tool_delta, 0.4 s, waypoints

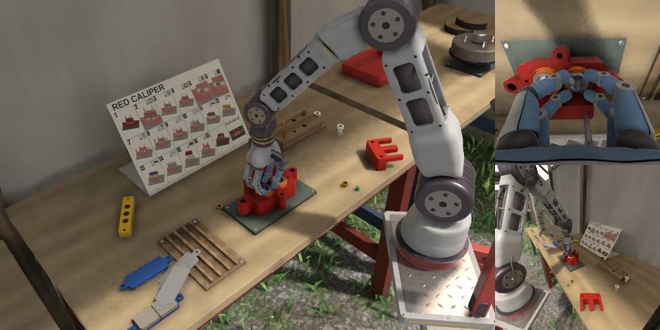R 7 846 1005, 0 100 0, -75 0 -66, 20, tips 18 -19 146, 18 18 145, -18 18 146, -18 -17 146. Base. Camera 1752, -3 61 79, 100 5 0

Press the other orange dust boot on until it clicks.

R500500471500500500497t500502499i500496499m500496499r500504499 B500500500
